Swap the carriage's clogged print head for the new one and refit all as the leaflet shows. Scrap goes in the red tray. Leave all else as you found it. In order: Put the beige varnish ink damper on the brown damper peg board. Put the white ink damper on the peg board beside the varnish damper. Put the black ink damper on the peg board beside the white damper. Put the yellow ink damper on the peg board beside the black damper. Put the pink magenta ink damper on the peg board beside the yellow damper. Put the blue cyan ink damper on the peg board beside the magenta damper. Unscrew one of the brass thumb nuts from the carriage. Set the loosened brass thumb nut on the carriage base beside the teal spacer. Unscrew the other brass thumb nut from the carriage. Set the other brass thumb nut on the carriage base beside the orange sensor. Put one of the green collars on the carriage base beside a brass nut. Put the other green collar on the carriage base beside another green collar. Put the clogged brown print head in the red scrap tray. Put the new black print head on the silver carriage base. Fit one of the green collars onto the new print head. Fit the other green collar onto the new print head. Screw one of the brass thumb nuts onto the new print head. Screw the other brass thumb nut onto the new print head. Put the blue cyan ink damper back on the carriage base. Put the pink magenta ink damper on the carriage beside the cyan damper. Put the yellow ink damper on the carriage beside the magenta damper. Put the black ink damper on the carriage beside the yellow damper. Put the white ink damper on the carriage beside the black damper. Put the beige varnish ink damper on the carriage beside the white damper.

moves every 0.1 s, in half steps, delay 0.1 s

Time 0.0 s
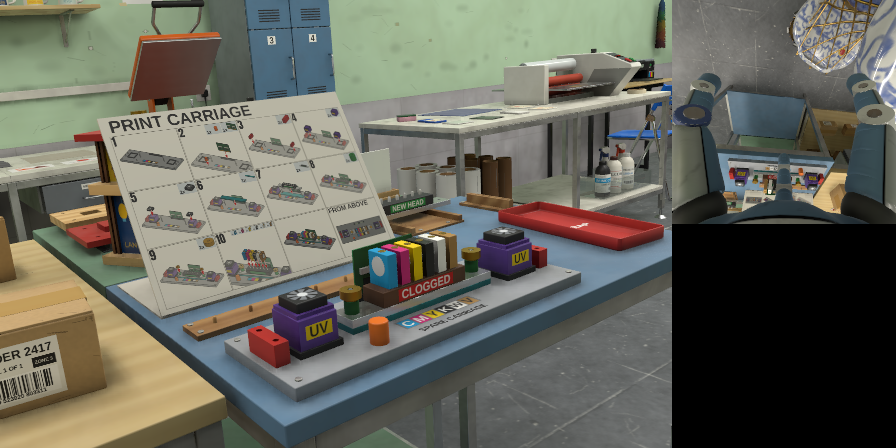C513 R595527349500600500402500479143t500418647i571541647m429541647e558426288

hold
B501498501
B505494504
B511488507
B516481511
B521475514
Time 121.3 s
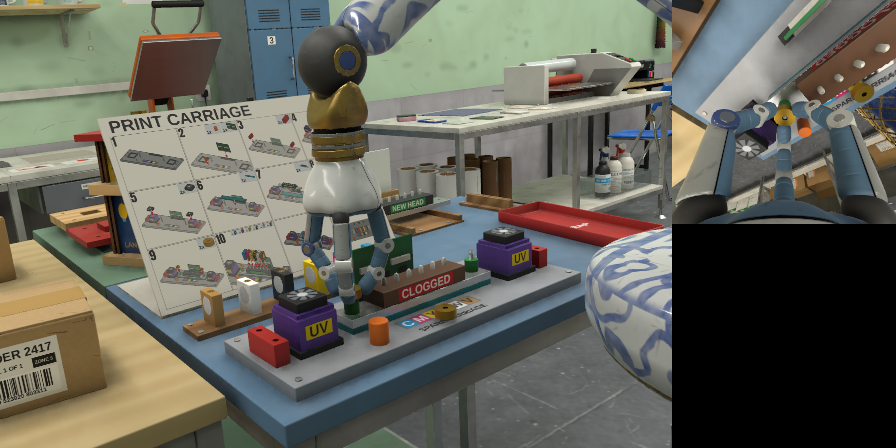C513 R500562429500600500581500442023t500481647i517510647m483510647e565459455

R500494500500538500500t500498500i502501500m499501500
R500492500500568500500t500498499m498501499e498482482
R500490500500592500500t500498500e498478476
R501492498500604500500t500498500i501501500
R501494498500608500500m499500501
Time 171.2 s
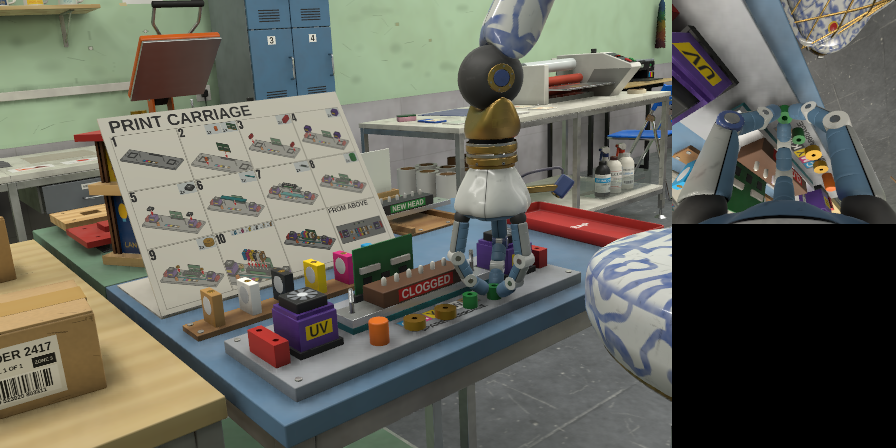C513 R545571444500600499459499409012t500487646i512507646m487507645e588439444

R500500500500500500500t500499500i501501500m499501500
Rt500499500i501501500
R500498500t500498500i501501500m498501500
R500484500t500496500i503502500m497502500
R498464499500496500500
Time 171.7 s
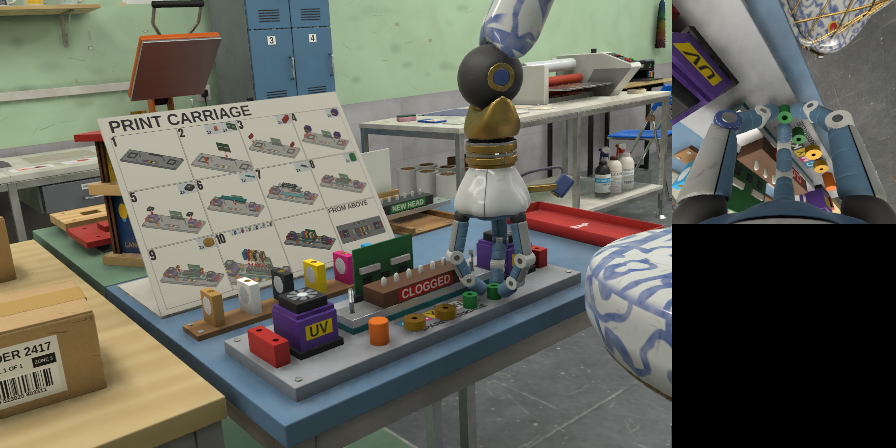C513 R545570444500600499459500409018t500484646i515509646m485509645e588439444

R491440496502482501500t500496500i503501500m498501500
R478428492500466500500t500496500i503501500m498501500
R453440482500442500500t500491501i507504501m493504501
R432460476500422500500t500487501i511507501m488506501
R418480473500412500500t500484500i515508500m485508501
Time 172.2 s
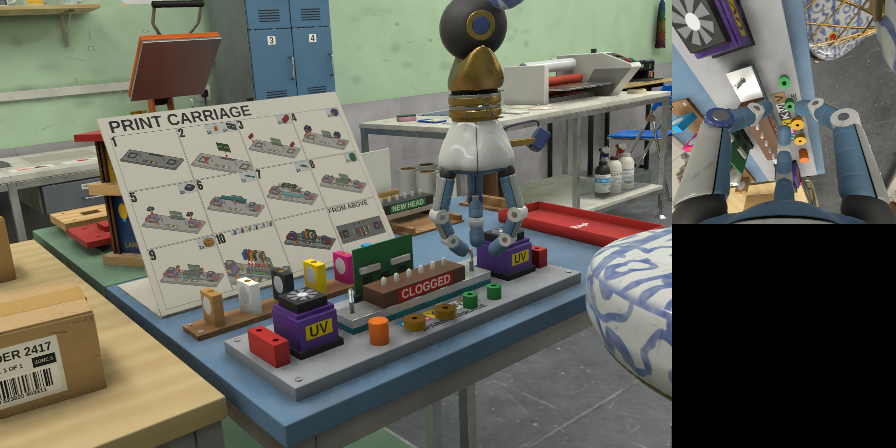C513 R536555440500600501499501400038t500472647i523514647m477513646e594435440

R417494471500412500500t500483500i516509500m484509500
R423502473500424500500t500482500i516509500m484510500
R432506476500440500500t500487500i512507500m488507500
R453508482499464502500
R472508489499484502500
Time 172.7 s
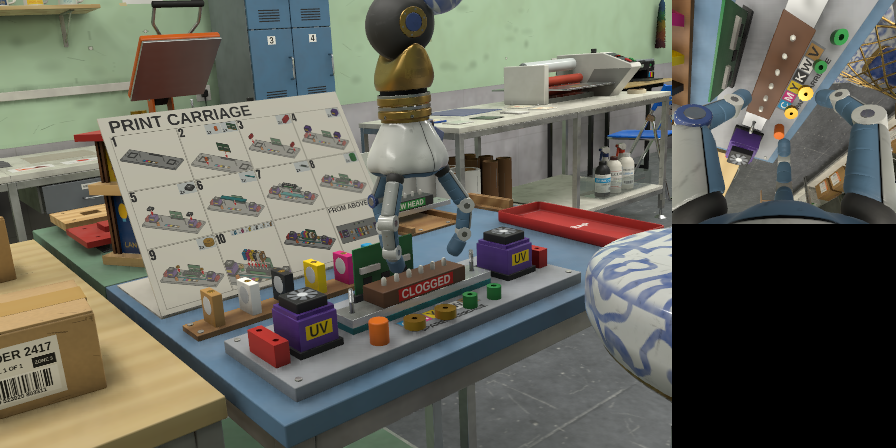C513 R517555434501600500557500418085t500449647i543525647m457525647e581446451

R487506495
R494504498
hold
hold
hold
R500500500
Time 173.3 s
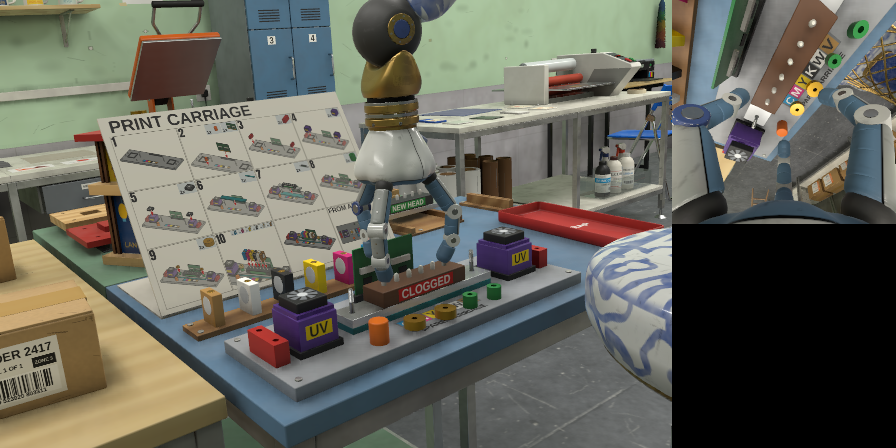C513 R515556433500600500558500419087t500449647i544526647m456526647e579447451

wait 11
R499514502
R499528502
R499538502
R500540500
R500534500
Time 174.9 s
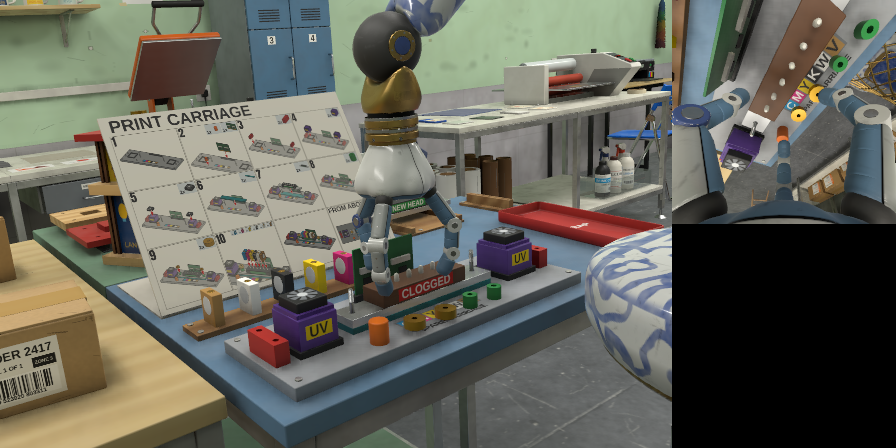C513 R515562434500600500558500419087t500449647i544526647m456526647e575450453

R500524500
R502514501
R500506500
R500502500
hold
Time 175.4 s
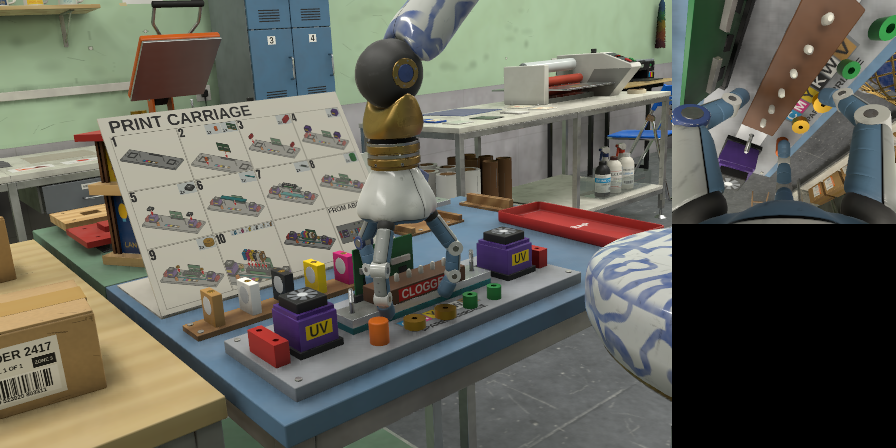C513 R515567434500600500558500419087t500449647i544526647m456526647e573452454

Rt500503500i498499500m502499500
Rt500505500i496498500m504498500
Rt500505500
Rt500505500i496498500m504497500
Rt500501500i496498500m504497500
Rt500499500i496497500m504497500
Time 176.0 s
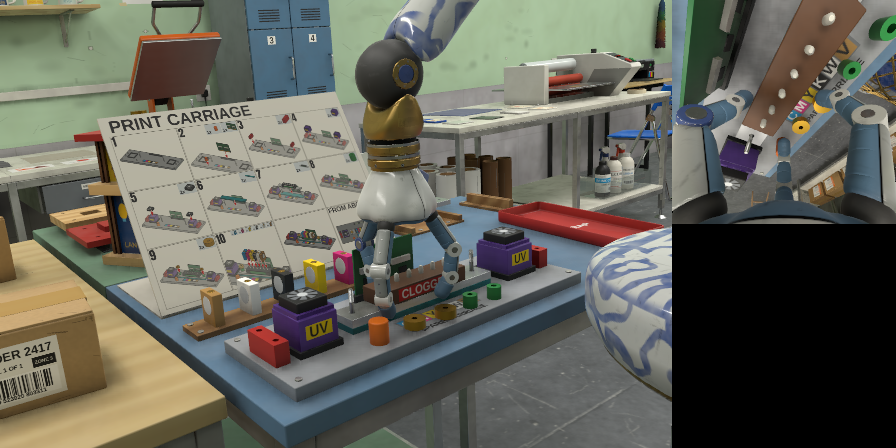C513 R515567434500600500558500419078t500453647i541524647m460523647e573452454

R501500498t500499500i496497500m505498500
Ri496497500m505498500
Ri495498500m505498500
Ri495498500m504497500
Ri495497500m505497500
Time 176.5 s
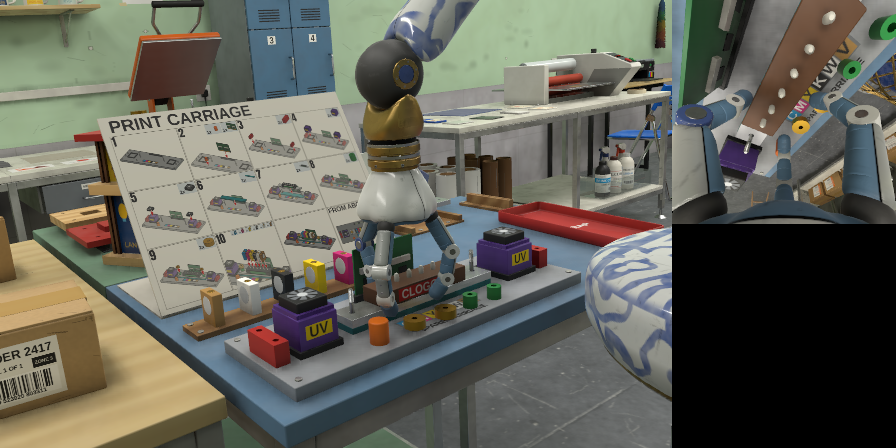C513 R515567433500600500558500419069t500452647i535520647m466520647e573452454

Ri495497500m505497500
Ri495497500m505497500
Ri495497500m505497500
Ri495497500m505497500
Ri495497500m505497500
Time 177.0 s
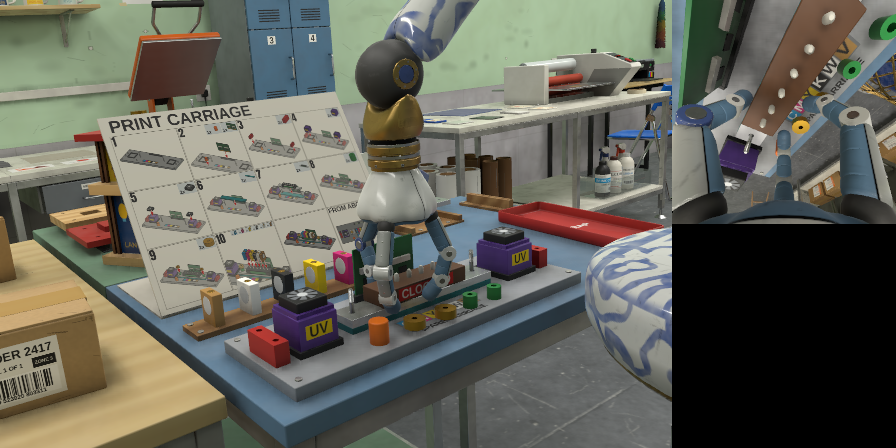C513 R515567433500600500558500419058t500452647i527516647m473515647e573452454

Ri495497500m505497500
Ri495497500m505497500
Ri495497500m505497500
Ri495497500m505497500
Ri495497500m505497500
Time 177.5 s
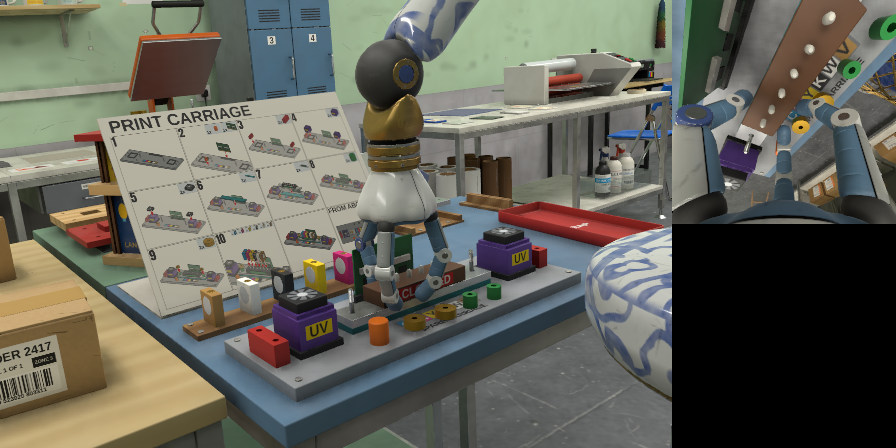C513 R515567433500600500558500419045t500452647i519511647m481511647e573452454

Ri495497500m505497500
Ri495497500m505497500
Ri495497500m505497500
Ri495497500m505497500
Ri494497499m505497499
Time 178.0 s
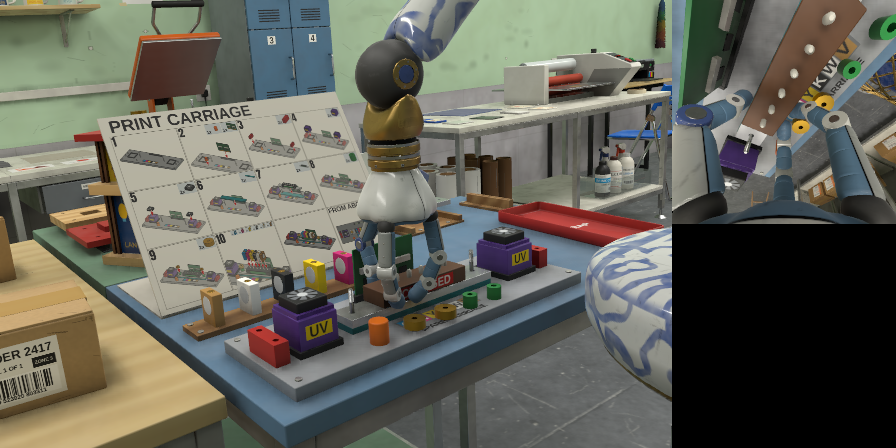C513 R515567433500600500558500419036t500452647i513507647m488507647e573452454

Ri494496499m501499499
Ri494496499
hold
Rt500516497i483489487m518489488
Rt500532491i469481469m533480471
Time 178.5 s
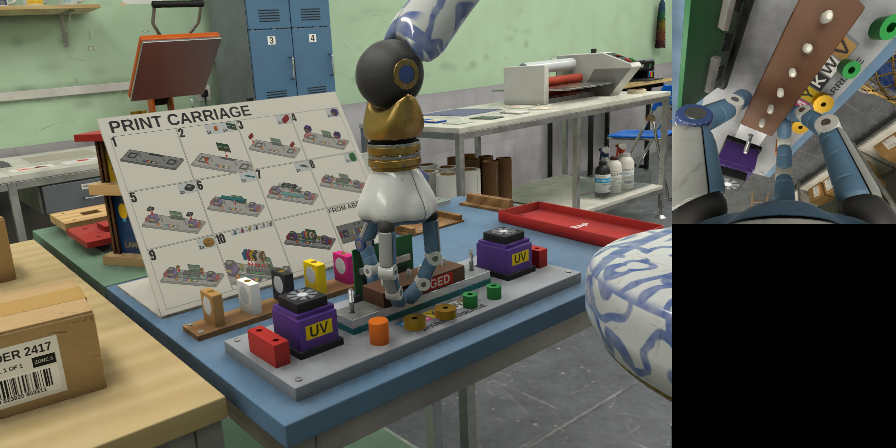C513 R515567433500600500558500419030t500452647i507505648m490506647e573452454

Rt500543483i462476453m540477455
Ri463477455m538478457
Rt500542483i462477454m538477456
Rm538477457
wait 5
R500496500
hold
hold
R500494500
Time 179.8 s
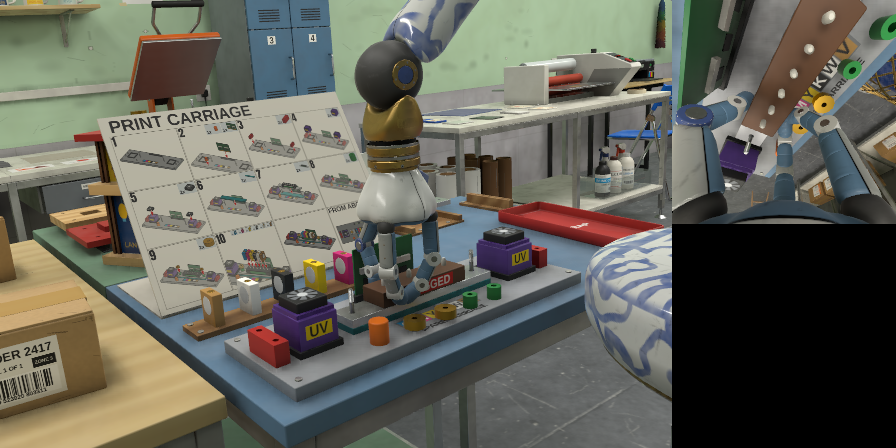C513 R515567434500600500558500419023t500455646i504504645m495505645e573452454

R500488500
R500484500
R500484500499500502500
R502486501
R502490501501500503500
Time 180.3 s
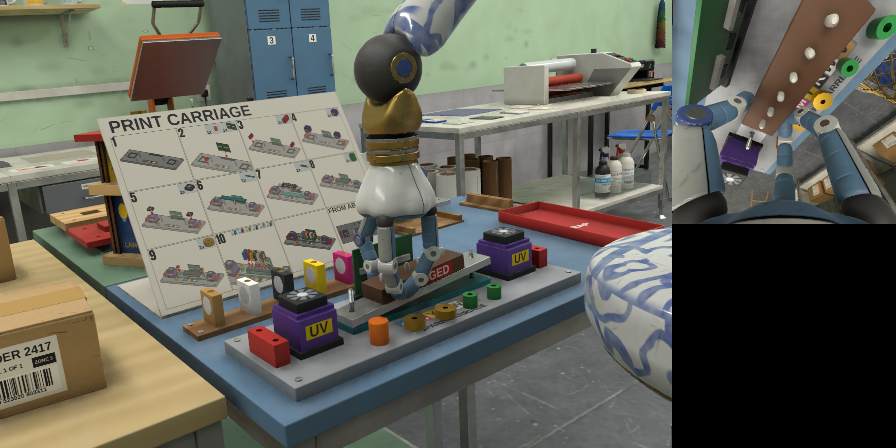C513 R515565433500600499559499419023t500455646i504505645m494505645e574451454

hold
hold
hold
R502488501499500504500
R502484501498500506500
R502482501495500507500
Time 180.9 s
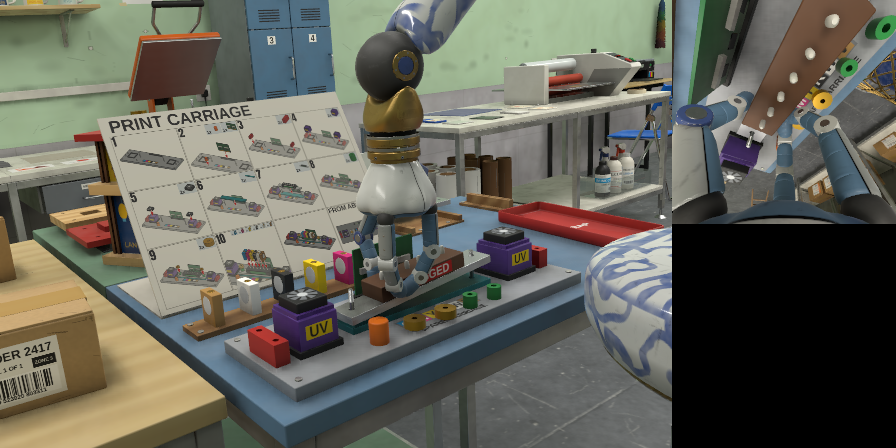C513 R515565434499600499559500419023t500455646i504505645m494505645e576450454

R502480501497500507500
R502480501
R502482501499500502500
R502482501
R502474501
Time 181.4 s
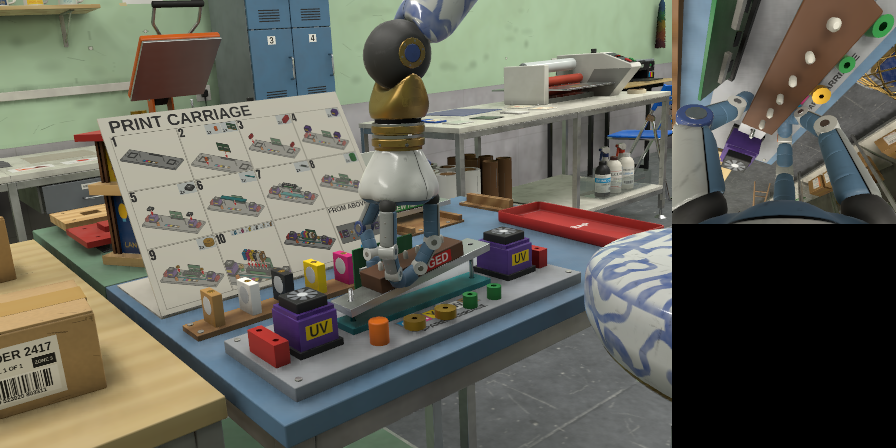C513 R515562433496600496559499419023t500455646i504505645m494505645e579449454

R502474501503500499500
R502478501506500496500
R502480501506502496500m539476456
R502480501506502496500
R502478501506500496500
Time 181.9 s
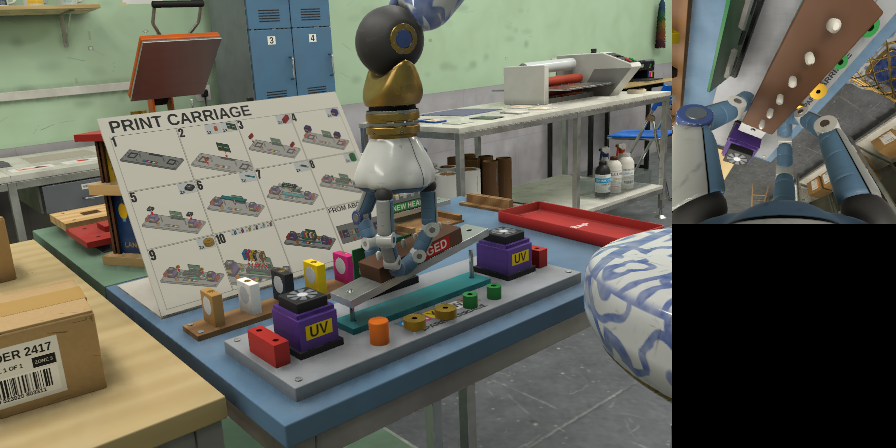C513 R515558433499600498559499419023t500455646i503505645m494505645e579448452

R502480501507500494500
R504480501507500494500
R504482501507502494500
R502482501506502496500
R498486499507500494500
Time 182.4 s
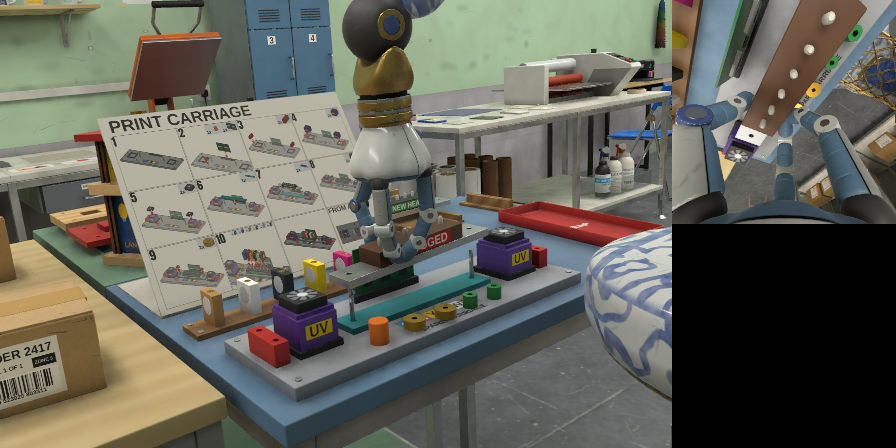C513 R515554433505600503559500419023t500455646i504504646m495505645e577446450

R498486499505500493500
R499486497505500493500
R501490498504500495500
R501498498
hold
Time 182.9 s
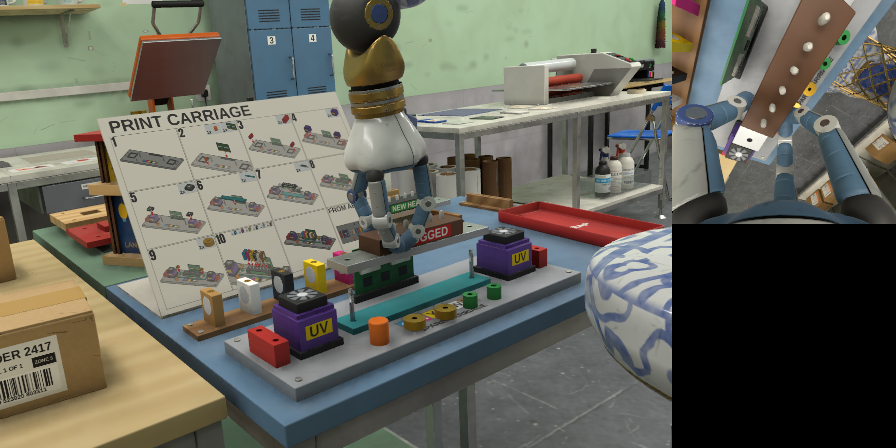C513 R515551433509599507559500419023t500455646i504504646m495505645e575446448

hold
R501478503
R505458508
R522450532502504501500
R544458559503510499500e559478501
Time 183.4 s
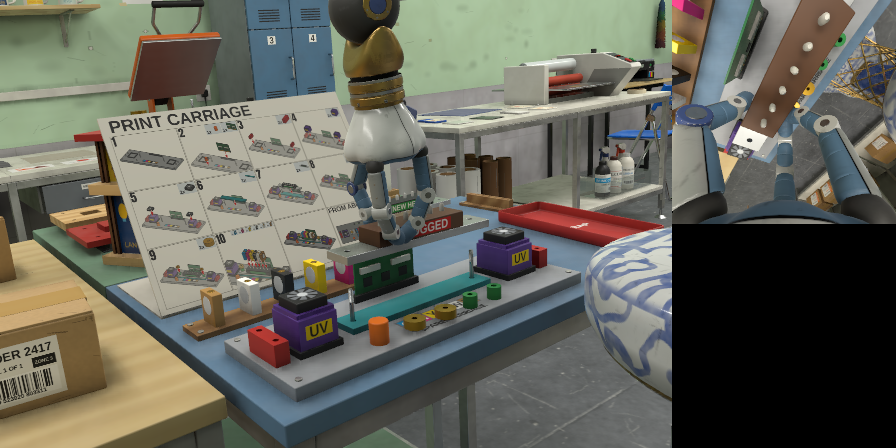C513 R515548434509599507558500419023t500455646i504504646m495505645e577444447

R558476578501518498500e564482505
R564490586501528498500
R565496589501536498500
R565496589501542498500
R567498589501546498500
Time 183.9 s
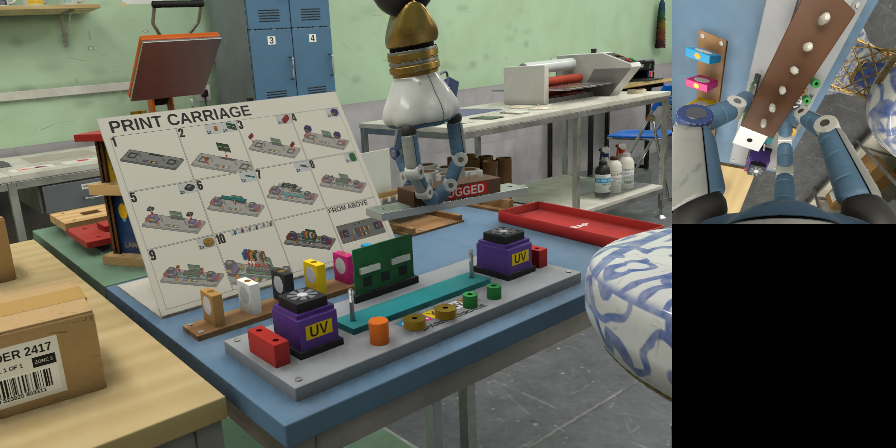C513 R530542453511599505541500409023t500455646i504504646m495505645e593439447

R565498589501546498500
R565498589503546499500
R565498589503546499500
R566498587503544499500
R565498589501546498500
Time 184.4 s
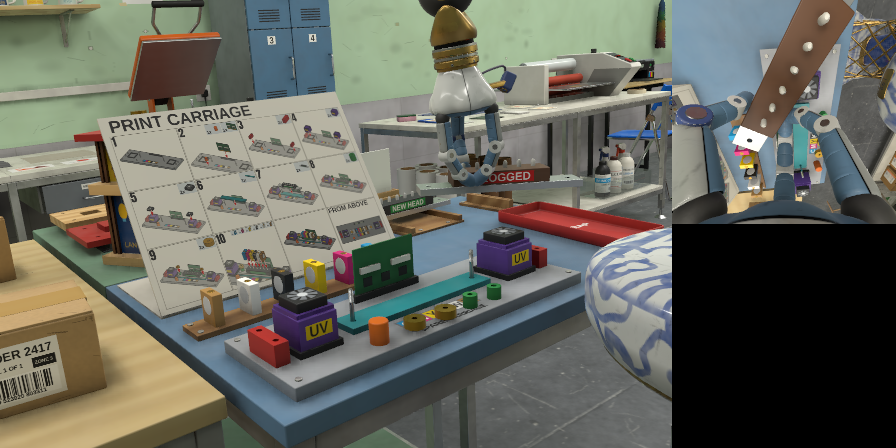C513 R549542479511599499495500400023t500455646i504504646m495504645e605439449

R566498587501546498500
R566498587501546498500
R566496587501544498500e525522529
R566498587501544498500e524526533
R565498589501546496500e520528533
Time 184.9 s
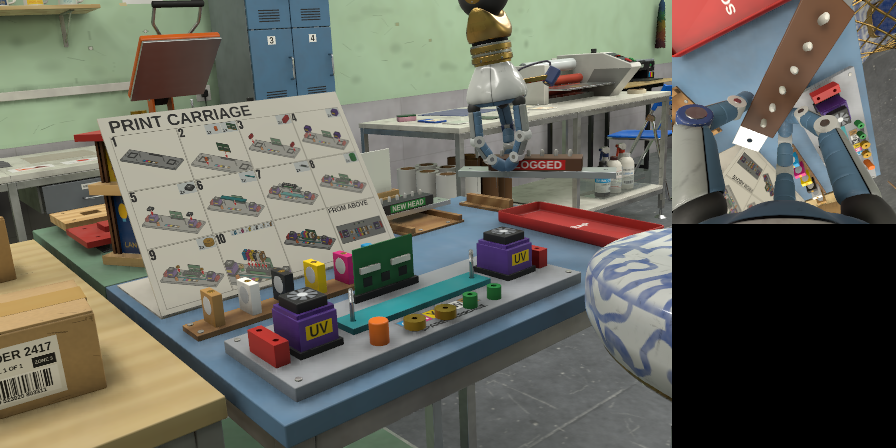C513 R566542503510599493454499411023t500455646i504504646m495504645e612445456

R564498586501546496500
R564502586501546498500
R564510586501544498500
R556532577501538498500
R545558562503530499500
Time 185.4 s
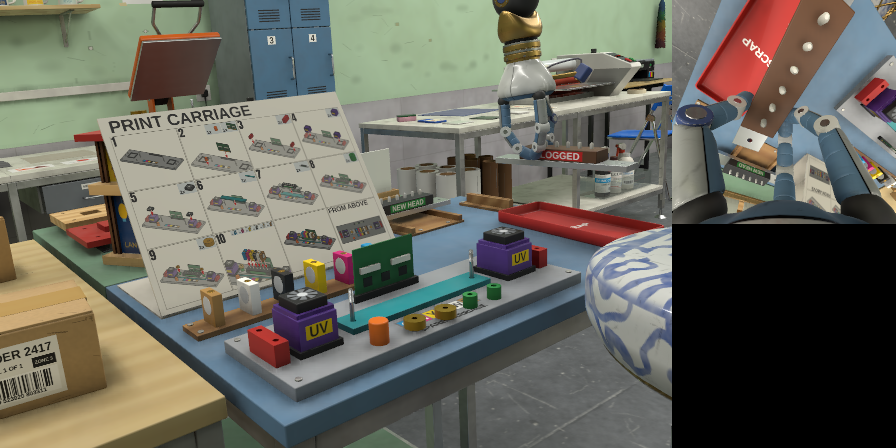C513 R583544526507599489422499438023t500455646i504504646m495504645e616456467

R530576539503520499500
R516580521501512498500
R503564508501506498500
R499540502
R499520497
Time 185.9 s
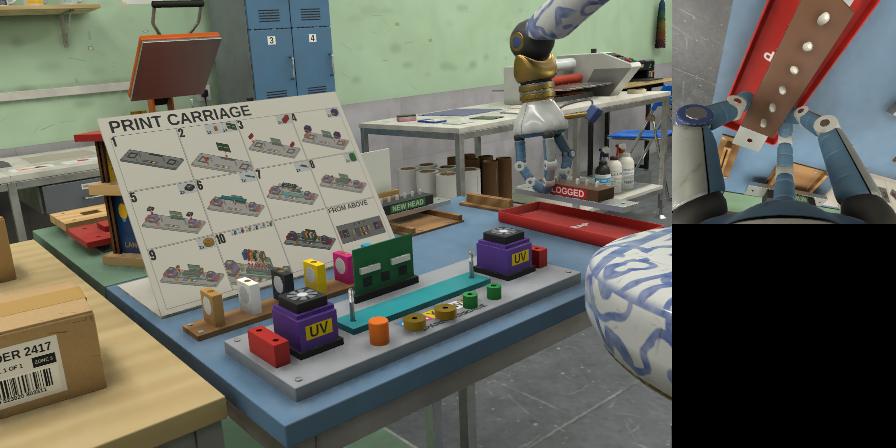C513 R589562534506599489414499450023t500455646i504504646m495504645e616466474

R498508499
hold
hold
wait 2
R501498498
hold
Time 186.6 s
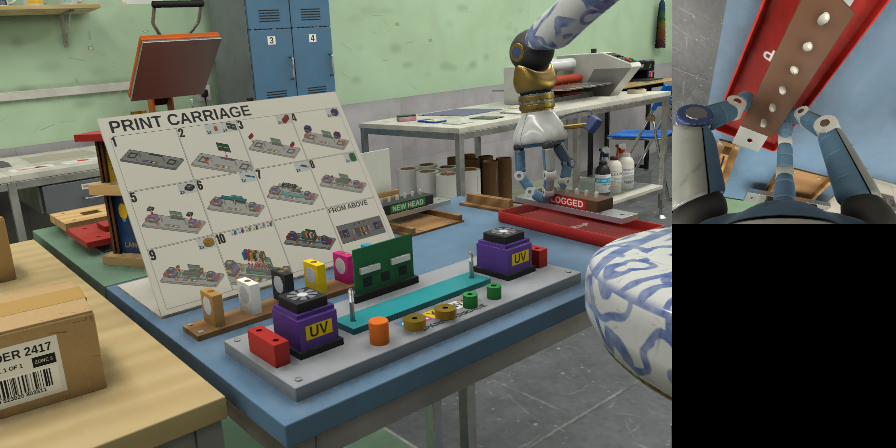C513 R589564534506599489414500449023t500455646i504504646m495504645e616467475

hold
hold
R500510496497504497500
R502522490497506497500
R503526493
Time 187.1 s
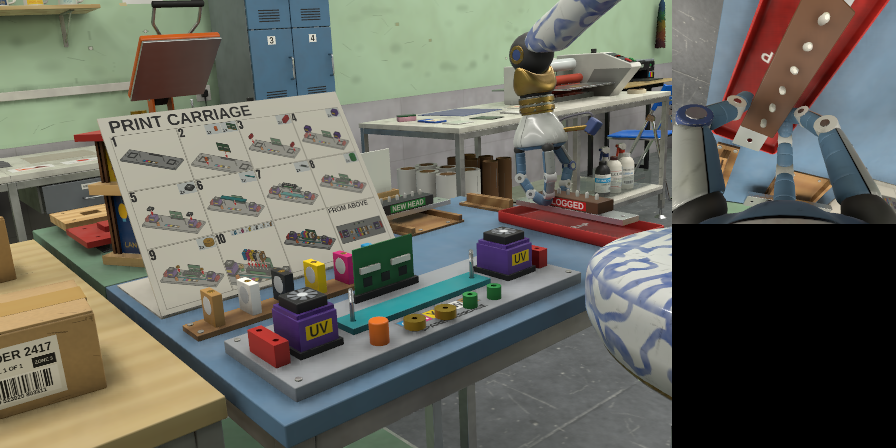C513 R589567533507599488413500451023t500455646i504504646m495504645e616468475

R504520495
R501512496
R501506498
hold
hold
